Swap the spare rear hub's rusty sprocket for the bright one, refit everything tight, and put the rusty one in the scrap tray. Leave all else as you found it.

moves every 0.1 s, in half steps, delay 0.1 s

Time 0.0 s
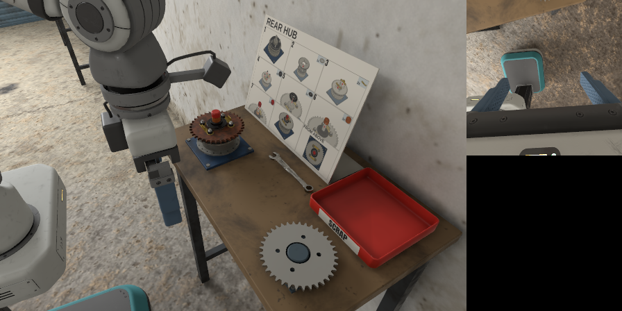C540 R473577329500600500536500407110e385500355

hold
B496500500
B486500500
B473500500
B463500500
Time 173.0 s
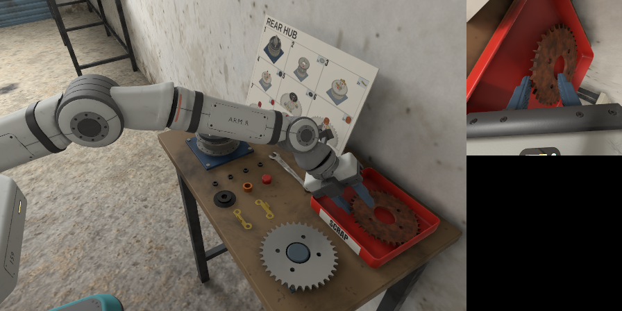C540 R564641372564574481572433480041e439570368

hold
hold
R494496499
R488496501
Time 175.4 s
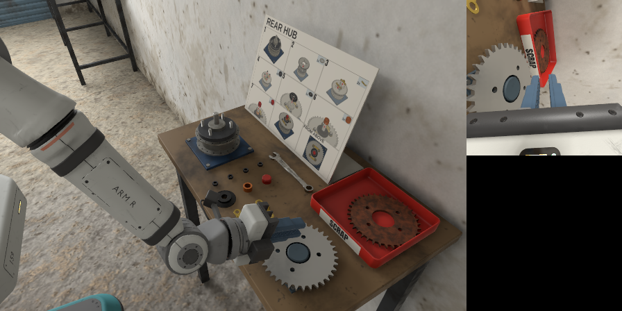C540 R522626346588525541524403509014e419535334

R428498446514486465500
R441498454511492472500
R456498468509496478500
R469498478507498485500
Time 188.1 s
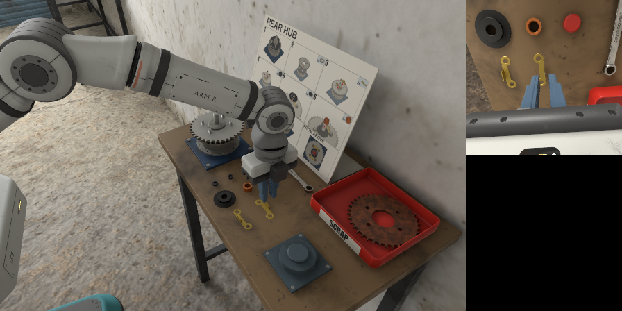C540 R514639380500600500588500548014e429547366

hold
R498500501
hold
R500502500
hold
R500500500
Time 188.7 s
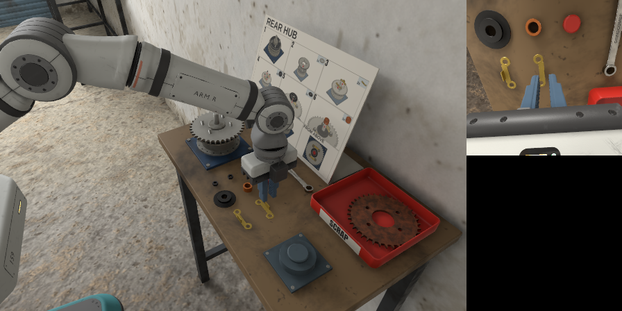C540 R514640381500600500588500548014e429547366

R500500500
R500510500
R500522500
R500528500
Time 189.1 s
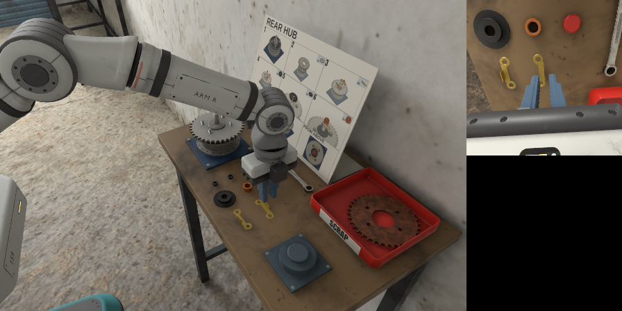C540 R514640381500600500588500548014e429547366

R500526500
R499522498
R499516498
R500508500
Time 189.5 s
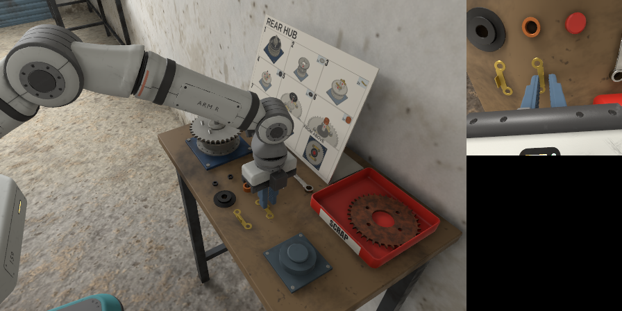C540 R514646381500600500588500548014e430549366

hold
hold
R500500500500500500486
hold
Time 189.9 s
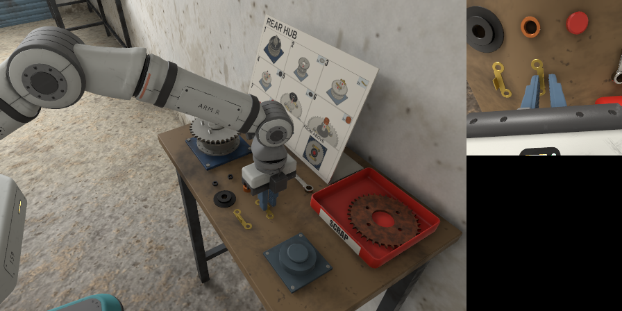C540 R514647381500600500588500548014e431550366

hold
hold
hold
hold
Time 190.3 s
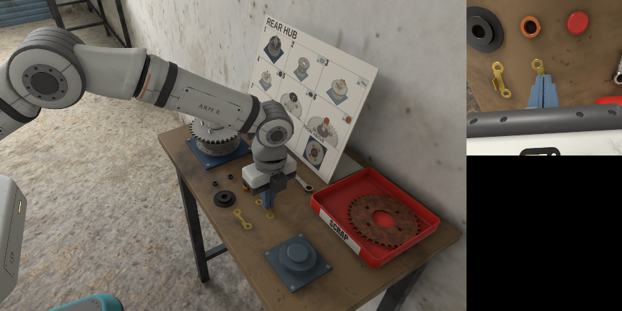C540 R514647381500600500588500548000e431550366

R497478500
R497456502
R495430514
R490418530
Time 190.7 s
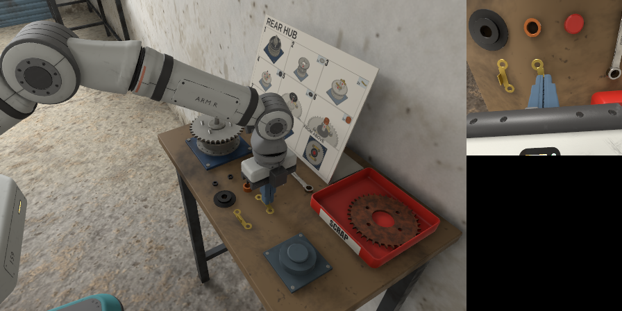C540 R513639381500600500588500548000e428546366

R483418555
R475428573
R471442589
R467454594
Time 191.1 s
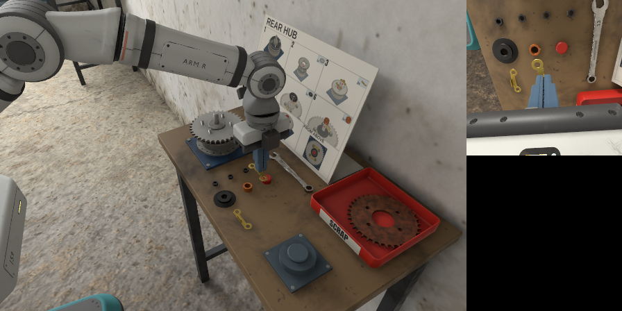C540 R509625393500600500588500548000e424541370

R465466601
R464476603
R464484603
R464488603
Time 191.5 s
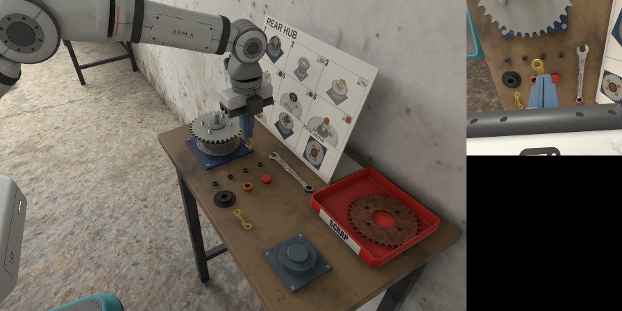C540 R502619414500600500588500548000e419538380

R464494603
R465502601
R470510587
R475514571
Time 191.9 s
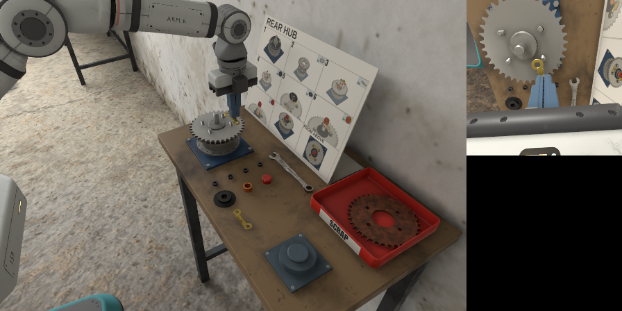C540 R494619437500600500588500548000e415541392

R483520547
R490524527
R496514511
hold
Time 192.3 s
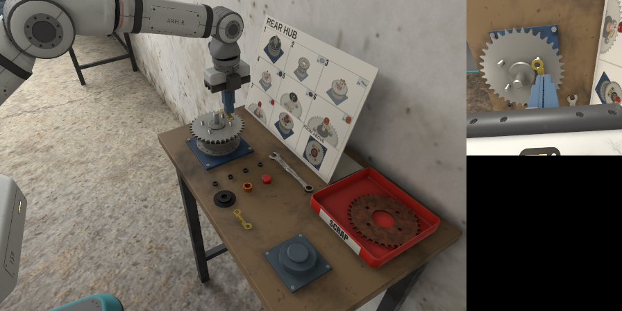C540 R492622444500600500588500548000e415543396

hold
R502500499
hold
hold
R500502500
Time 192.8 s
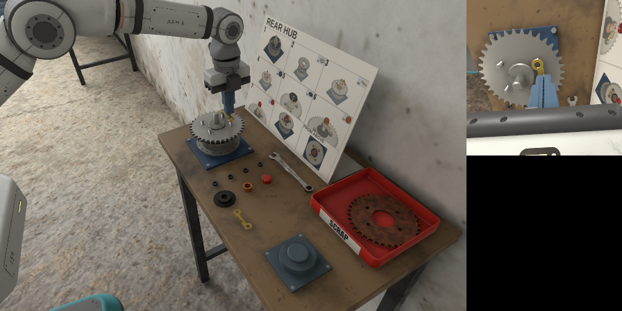C540 R492623444500600500588500548000e415544396

R502506499
R502512499
R500512500
R498514501
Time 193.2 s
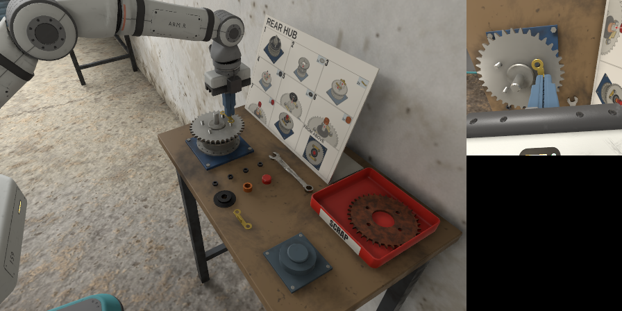C540 R492625444500600500588500548000e416544396

R500516500
R500516500
R500510500
hold
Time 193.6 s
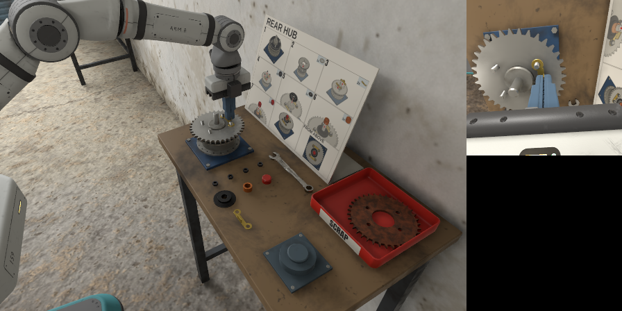C540 R492628444500600500588500548000e416545396

hold
hold
R500500500500500500512
hold
hold
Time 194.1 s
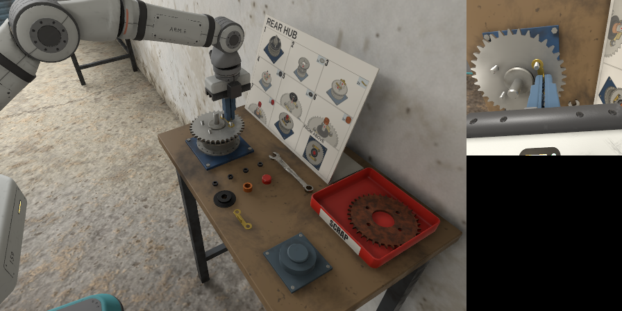C540 R492628444500600500588500548011e416545397

hold
R499490496
R501474492
R502466469
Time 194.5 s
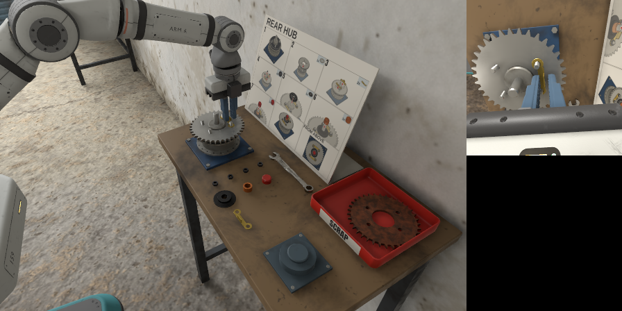C540 R492626444500600500588500548012e416544396

R504470438
R505482409
R507490395
R506496391
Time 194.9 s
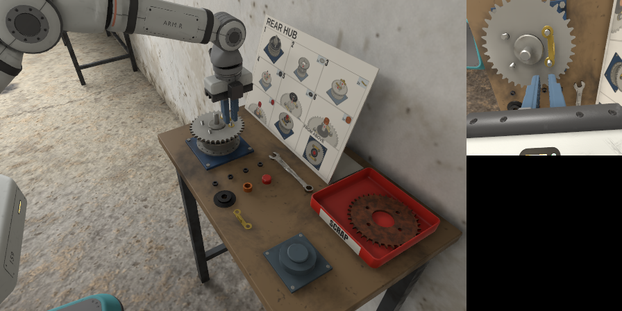C540 R493621427500600501588500548012e414536387

R506500391
R506506391
R506510391
R508514392
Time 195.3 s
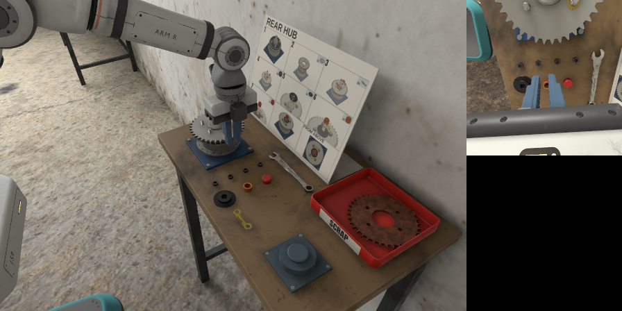C540 R495622407500600501588500548012e413531378

R508520392
R507528395499498498500
R505536399
R505542412
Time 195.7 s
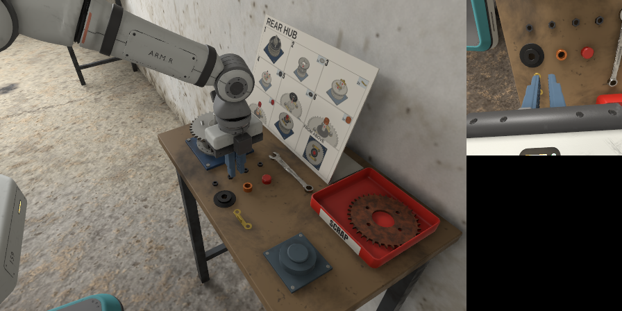C540 R496627385500600501587499549012e414529368

R505548432498500501500
R504548455
R502542476
R500530490
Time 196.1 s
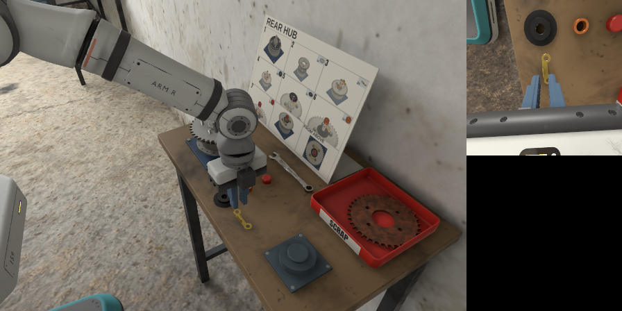C540 R497637372500600500587500549012e417531362

hold
hold
R500498500
hold
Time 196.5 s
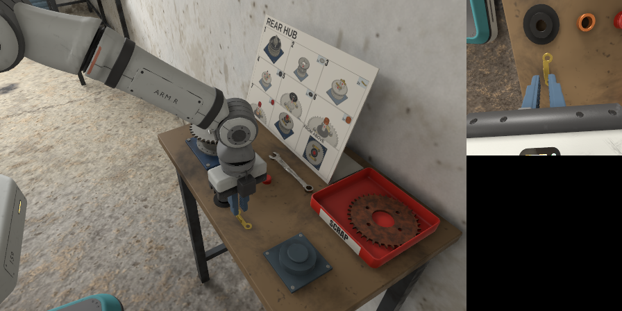C540 R497640371500600500587500549012e419532361

R500506500
R500518500
R500528500
R500528500
R497524500
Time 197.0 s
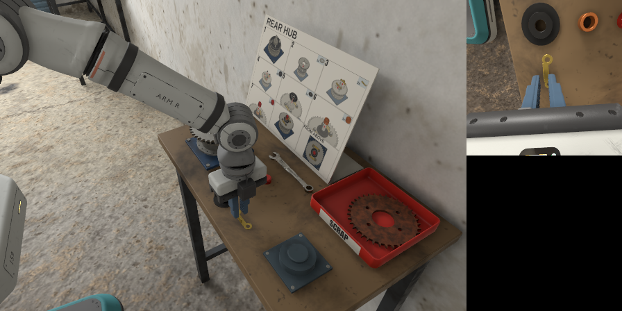C540 R497643371500600500587500549012e420534361

R497518500
R500512500
hold
R500500500
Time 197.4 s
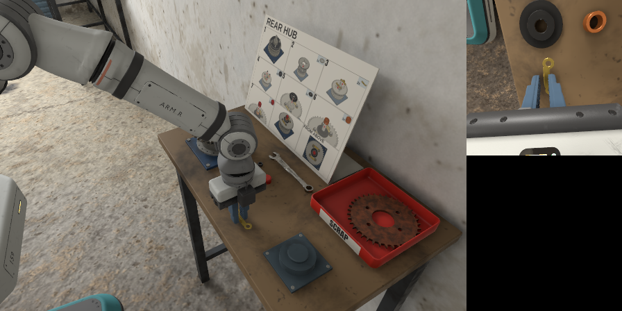C540 R497647371500600500587500549012e422536362

R498498501500500500488
hold
R500500500
hold
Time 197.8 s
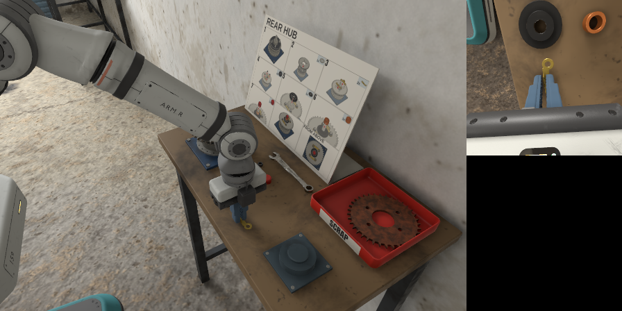C540 R497647372500600500587500549002e422536362

hold
hold
R500480500
R498456501
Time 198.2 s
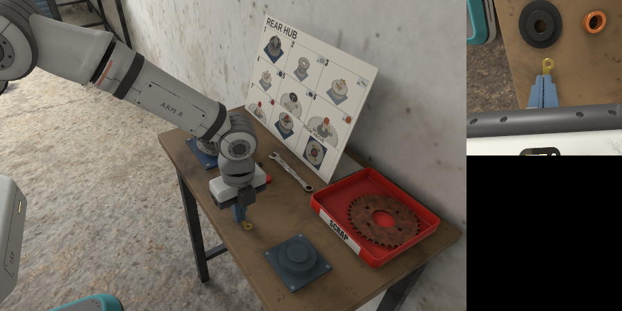C540 R497646372500600500587500549000e421535362

R495430514
R490418530
R482418553
R473428572
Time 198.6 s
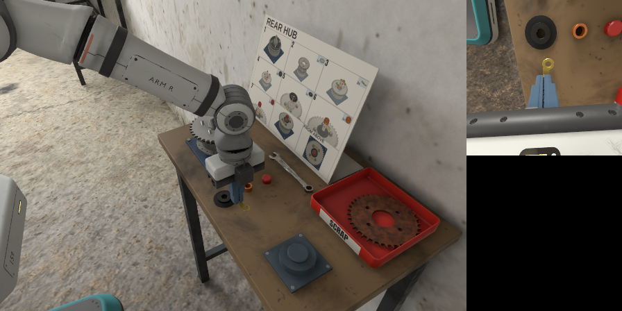C540 R496633376500600500587500549000e417530362

R468442588
R466454595
R465466601
R463474602
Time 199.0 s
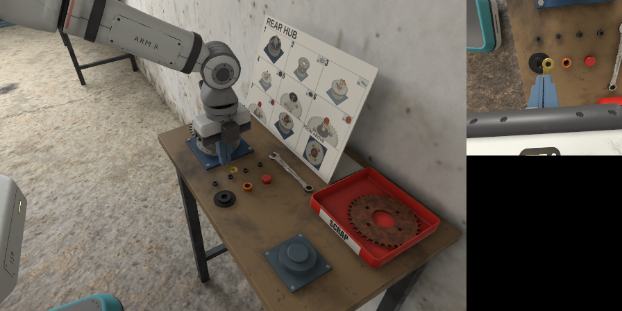C540 R489621394500600500587500549000e409524369

R463482605
R463488605500502500500
R463496602
R465504598
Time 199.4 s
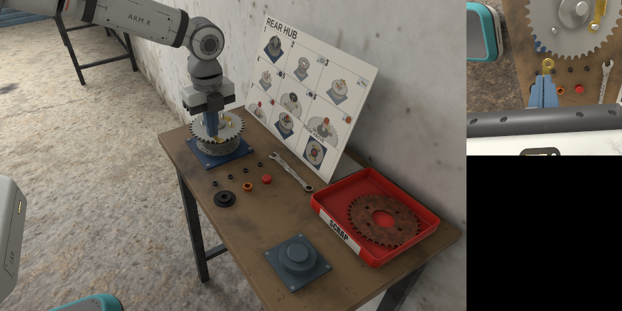C540 R481618416500600499588500548000e404523378

R469510585
R473514572
R483520547
R490522527
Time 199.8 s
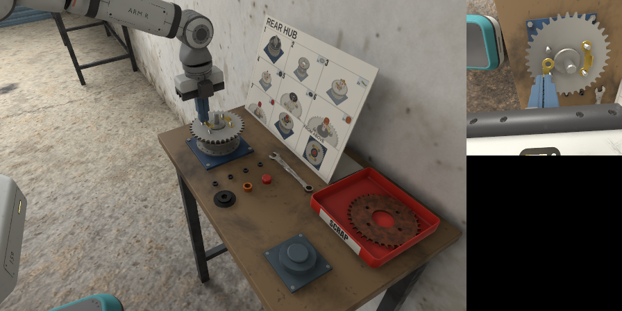C540 R475620433500600499588500548000e402525387

R497514510
R498506501
hold
hold
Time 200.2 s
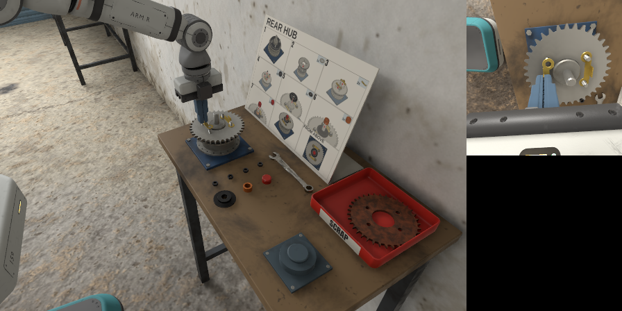C540 R474623435500600500588500548000e403527389

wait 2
R500502500
R500506500
R500510500
R500512500
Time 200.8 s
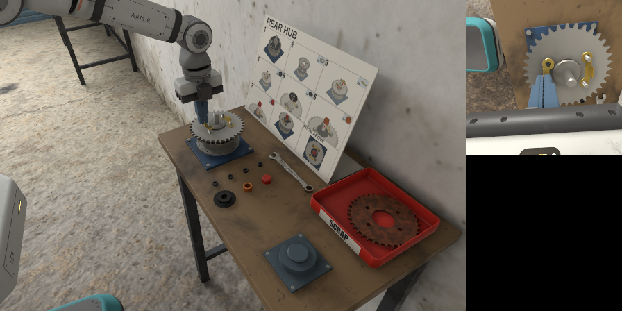C540 R474624435500600500588500548000e403527389

R500514500
R500516500
R500516500
R500510500
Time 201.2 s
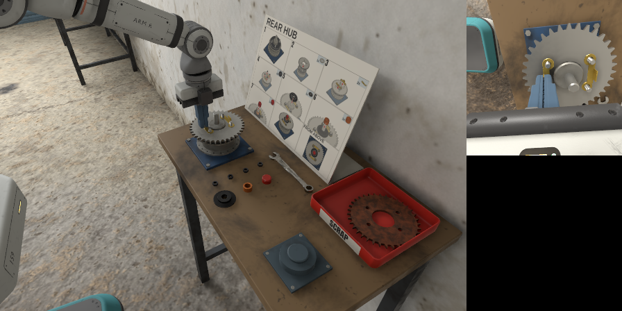C540 R474627435500600500588500548000e404528390

hold
hold
R500500500500500500512
hold
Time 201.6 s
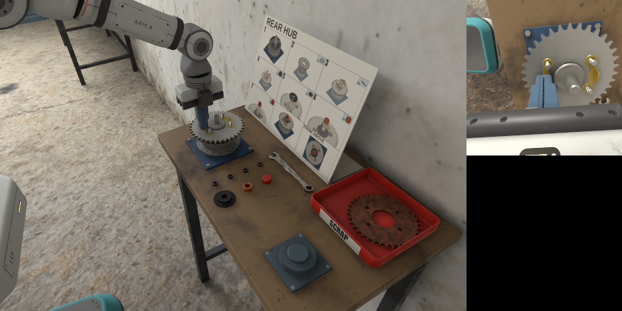C540 R474628435500600500588500548000e404528390

hold
hold
R499496498
R499482496
R502468486500500500511
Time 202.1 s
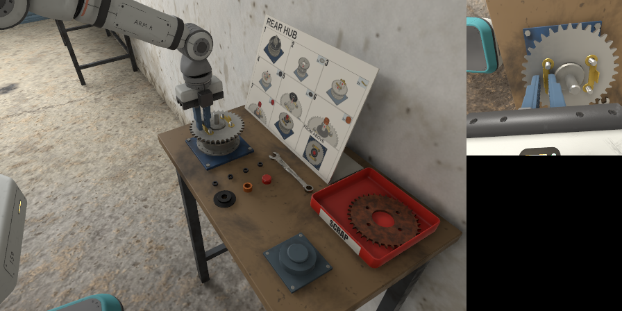C540 R474627435500600500588500548012e404528390

R510468456
R519480424
R523500403500498500500
R524516398
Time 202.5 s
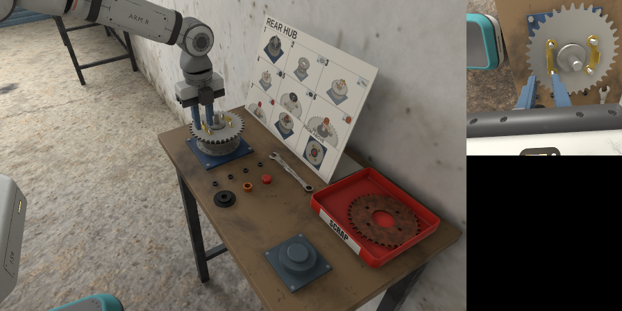C540 R476622426500600500588500548023e403525385

R523536403500498500500
R520548413500498500500
R514558435500498500500
R509560458
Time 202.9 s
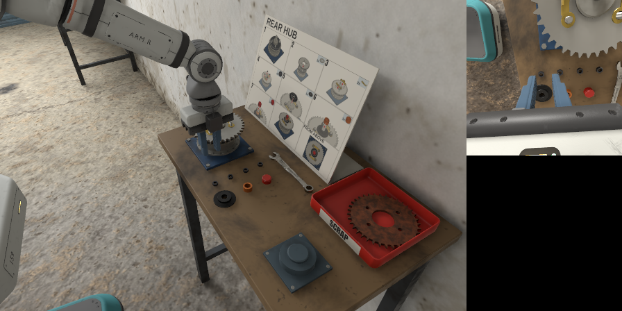C540 R481629406500600500587500550023e406524376

R505554479
R502542489
R499522496
hold
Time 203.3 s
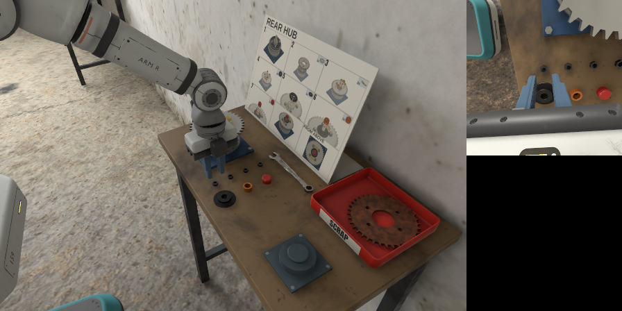C540 R483640400500600500587500550023e411528375

hold
R500512500
R500526500
R500530500
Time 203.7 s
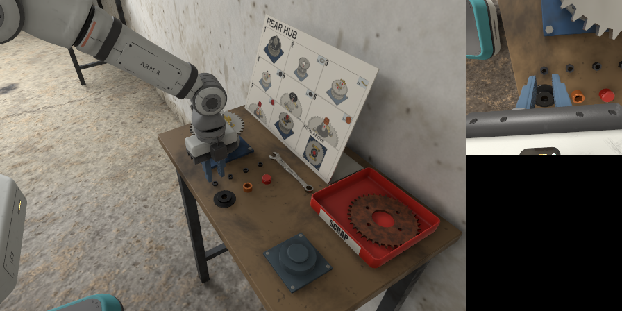C540 R483642400500600500587500550023e412528375

R500526500
R500520500
R500516500
hold
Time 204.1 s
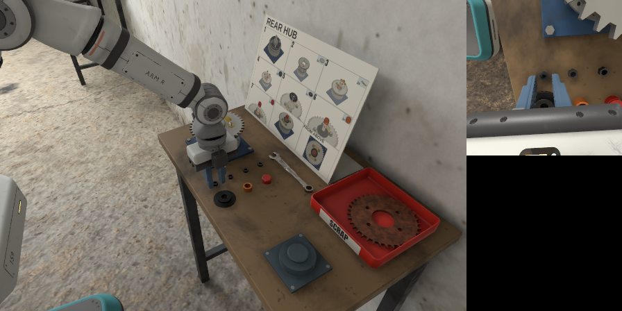C540 R483648400500600500587500550023e414531376

hold
R500500500500500500486
hold
hold
hold
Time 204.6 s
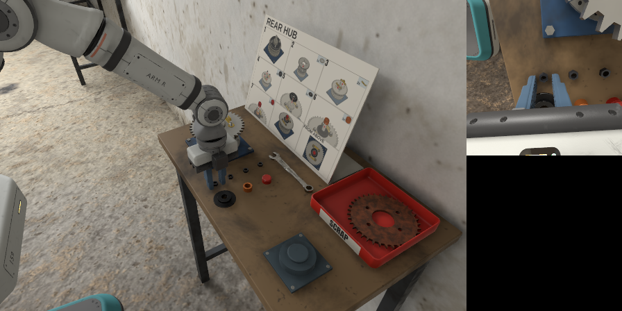C540 R483648400500600500587500550018e415532376

hold
hold
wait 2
R500480500
R498456501
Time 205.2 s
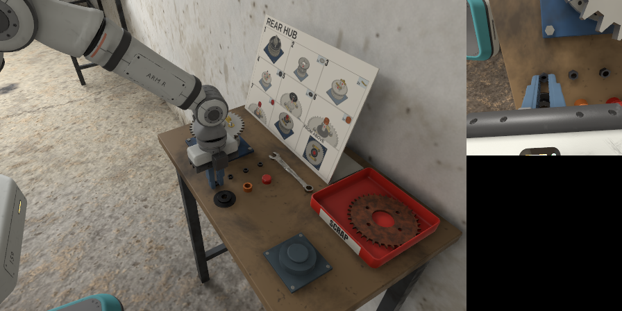C540 R483647400500600500587500550012e414531376

R500430507500498500500
R506416518500492500500
R513412538500484500500
R518418559500478500500
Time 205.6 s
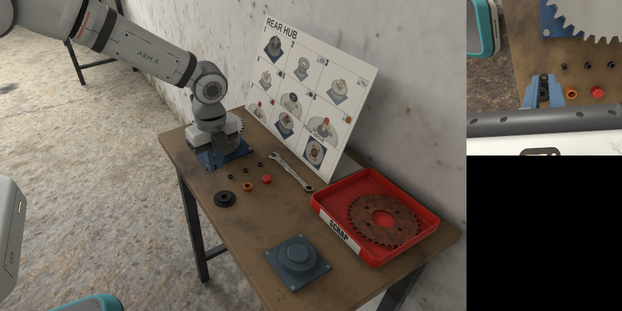C540 R484633403500600500585500553012e410527375

R523432578500470500500
R527450590500464500500
R528470596501462502500
R530484595501464502500
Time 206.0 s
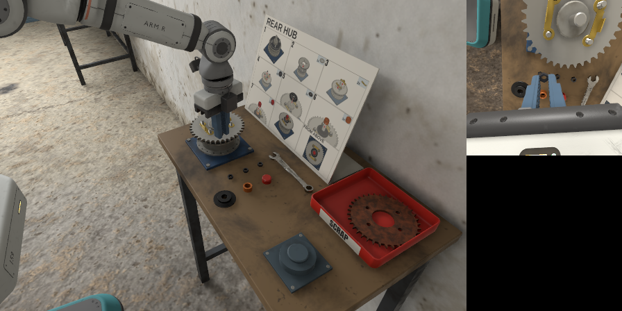C540 R489620422500600500568500573012e410531384

R527502584502470499500
R521514569502478499500
R513522545
R507524522
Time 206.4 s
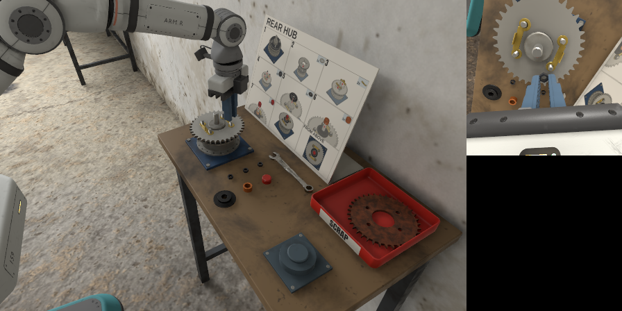C540 R494622436500600500555500583012e415541392

R503516508
hold
hold
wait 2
R500506500
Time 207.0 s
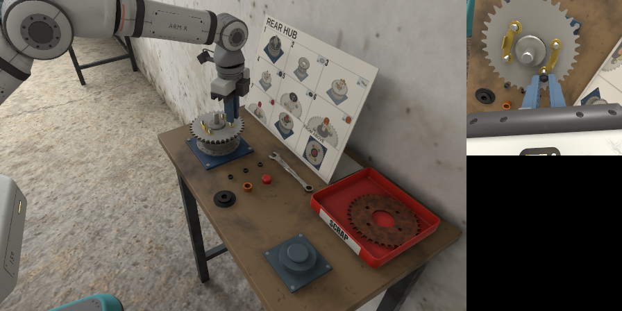C540 R494624437500600500556500583012e416542393

R500512500
R498514501
R498512501
R500510500
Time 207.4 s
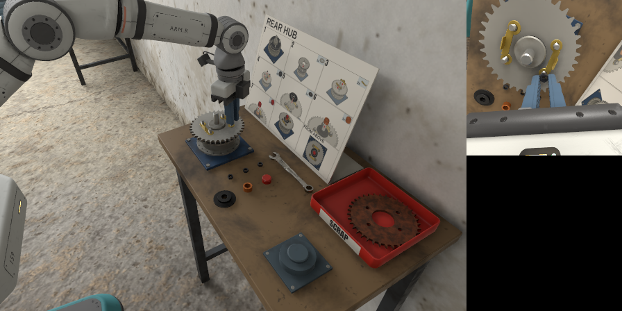C540 R494626438500600500556500583012e416543393

R500508500500504500500
R499504498500524500500
R499502498500552500500
R497502500500580500500
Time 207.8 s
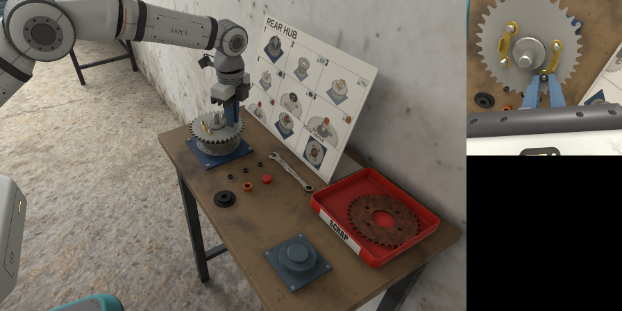C540 R494627437500600500565500576012e417543393

R496502498499598498500
R496502498500606500500
R496502501500608500500
R496502501498608501500
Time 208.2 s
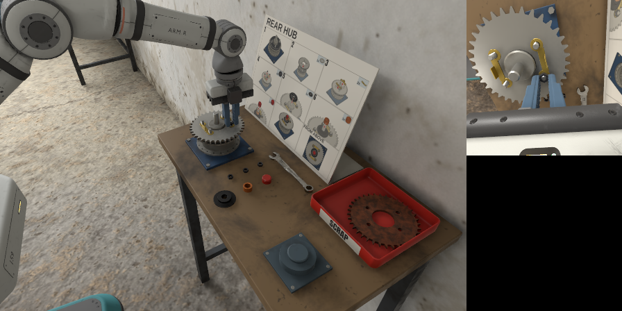C540 R493627437500600500596500526012e416542393

R496502501498608501500
R497502502500608500500
R497502502500606500500
R498502504500596500500
